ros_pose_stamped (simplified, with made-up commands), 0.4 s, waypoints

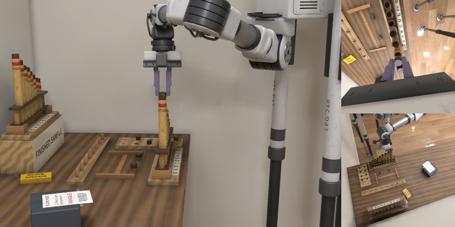R 524 -120 1011, 4 13 -99, -94 33 1, 21. Base. Camera 898 1299 1308, -26 -93 -24, -96 27 -1
pose: {position: {x: 0.5241, y: -0.1202, z: 1.0113}, orientation: {x: -0.576, y: 0.815, z: 0.041, w: 0.054}}
gripper: {position: 0.0208}
base: {forward: 0.0000, left: 0.0000, turn_left: 0.000}

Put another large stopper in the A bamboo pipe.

pose: {position: {x: 0.5241, y: -0.1201, z: 0.9989}, orientation: {x: -0.576, y: 0.815, z: 0.041, w: 0.054}}
gripper: {position: 0.0176}
